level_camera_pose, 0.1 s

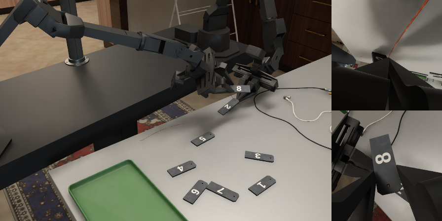R 181 441 803, 75 63 19, -8 37 -93, 24. L 224 509 850, -62 52 -59, 69 1 -72, 0. Camera 535, 0 54 84, 100 0 0
R545610451575563519492537407024 L556627462438552441569501428000

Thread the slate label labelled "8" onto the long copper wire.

R545611451575564519492537407014
